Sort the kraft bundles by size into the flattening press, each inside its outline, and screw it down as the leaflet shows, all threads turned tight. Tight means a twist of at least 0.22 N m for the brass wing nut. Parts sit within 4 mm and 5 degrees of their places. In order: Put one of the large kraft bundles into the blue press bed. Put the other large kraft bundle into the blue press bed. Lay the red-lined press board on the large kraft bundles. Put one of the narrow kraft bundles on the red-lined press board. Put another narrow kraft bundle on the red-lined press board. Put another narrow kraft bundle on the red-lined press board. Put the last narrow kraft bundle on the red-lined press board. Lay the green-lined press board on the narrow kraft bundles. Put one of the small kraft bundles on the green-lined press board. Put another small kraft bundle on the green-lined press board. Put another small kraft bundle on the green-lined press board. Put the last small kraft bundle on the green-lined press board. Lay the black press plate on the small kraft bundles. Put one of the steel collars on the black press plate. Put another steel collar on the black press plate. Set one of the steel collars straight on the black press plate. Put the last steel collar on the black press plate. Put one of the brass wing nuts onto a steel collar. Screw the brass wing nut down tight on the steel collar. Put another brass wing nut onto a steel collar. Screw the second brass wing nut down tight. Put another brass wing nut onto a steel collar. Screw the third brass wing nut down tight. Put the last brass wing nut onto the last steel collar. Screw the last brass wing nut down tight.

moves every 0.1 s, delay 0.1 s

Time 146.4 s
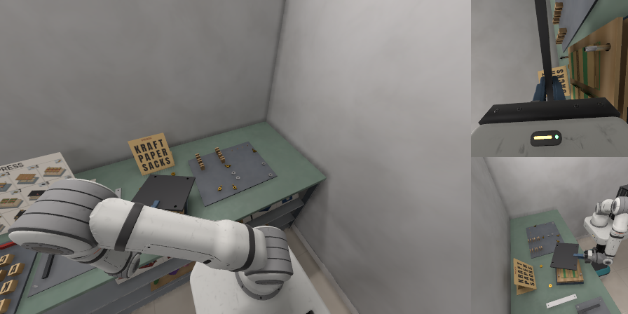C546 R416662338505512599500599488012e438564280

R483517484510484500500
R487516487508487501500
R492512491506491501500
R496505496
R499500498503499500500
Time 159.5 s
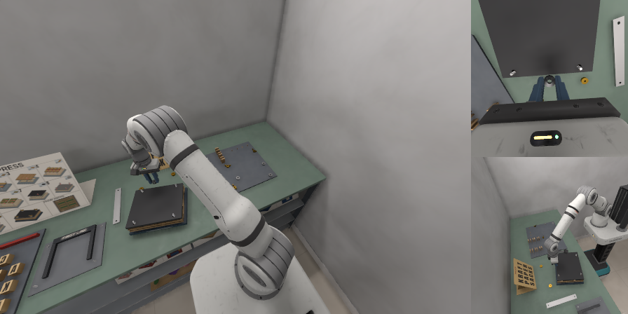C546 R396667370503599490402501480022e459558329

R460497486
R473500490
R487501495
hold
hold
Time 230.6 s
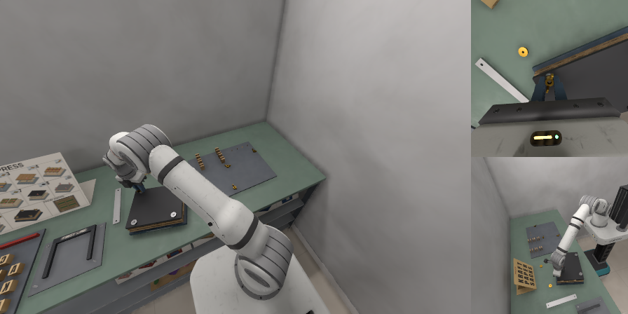C546 R381677364501600500596499472016e447568324

R500499500500548500500
R500499500501548500500
R500499500501544500500
R500499500500529500500
hold
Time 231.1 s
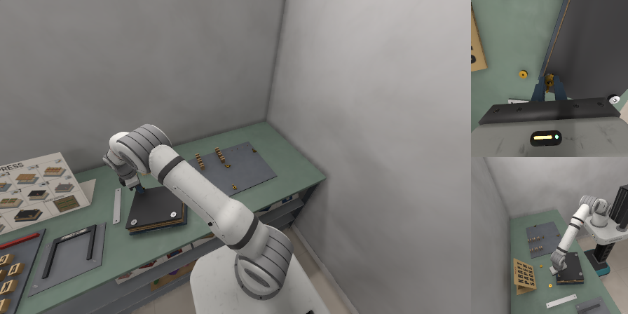C546 R381677364500600500553500415016e448567324

hold
hold
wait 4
R500499500500518500500
R500499500500536500500
R500499499500546500500
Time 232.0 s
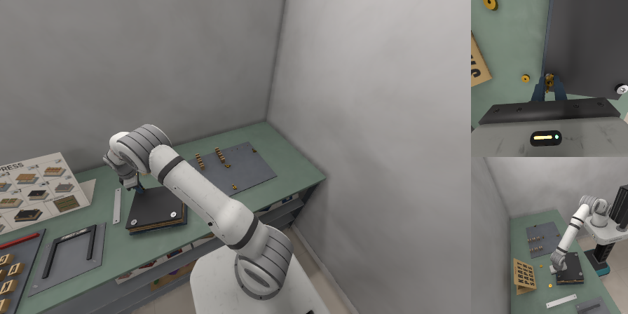C546 R381677364500600500537500407016e448568324

R500499499501546500500
R500499499501546500500
R500499499500546500500
R500499499500547500500
R499499499500544500500
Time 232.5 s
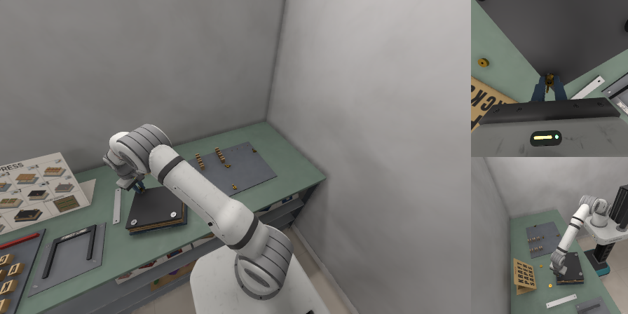C546 R381677364500600500459500409016e448567324

R499499499500529500500
hold
hold
hold
R499498499500521500500
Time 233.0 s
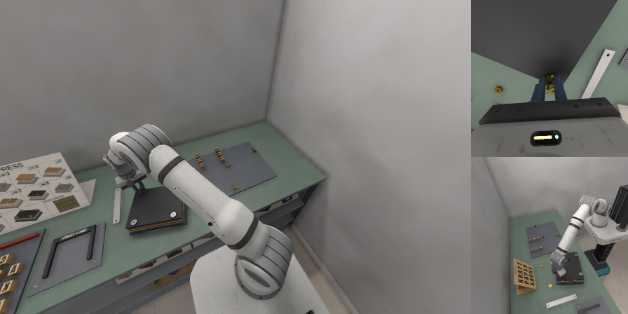C546 R381677364500600500425500433016e447568324

R499498499500543500500
R499498499500554500500
R499498499501555501500
R499498499501556501500
R499498499500552500500
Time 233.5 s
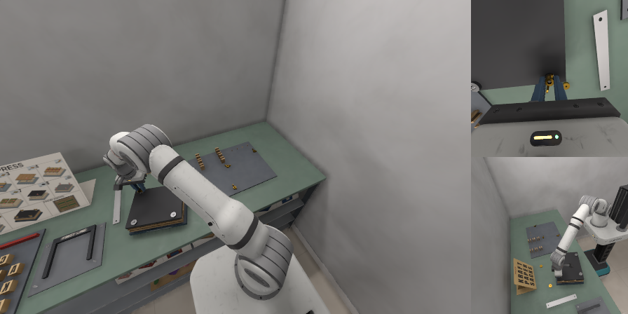C546 R381677364500600500400500493016e448568324

R499498499500534500500
R499498499500514501500
R499498499500503501500
hold
hold
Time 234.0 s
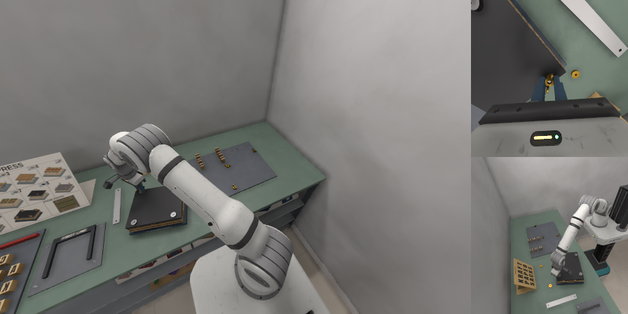C546 R381677364500600500409500542016e448567324

R499498499500517500500
R499498499500535500500
R499498499500545500500
R499498499500545501500
R499499500501545500506
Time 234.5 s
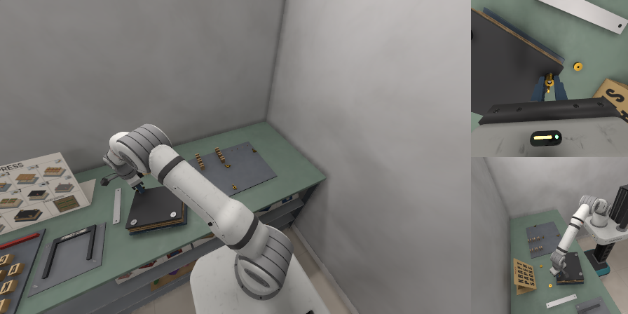C546 R381677364500600500431500573018e448567324

R500499500500546500500
R500499500500546500500
R501499500500543500506
R501500500501528500500
R500500500500512500506
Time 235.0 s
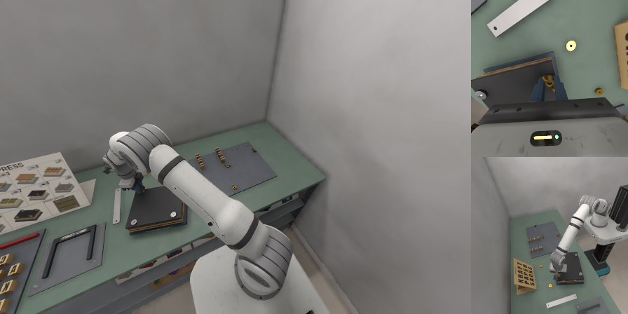C546 R381676364500600500502500600019e448567324

R500500500500504500506
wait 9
R500501500
hold
hold
R500501500500503500514
hold
hold
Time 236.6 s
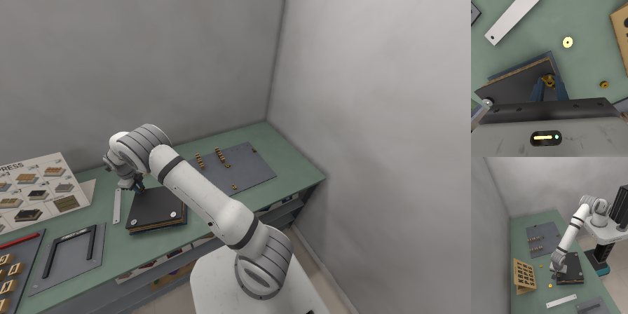C546 R380676364500600500510500599020e448567324

hold
hold
hold
hold
hold
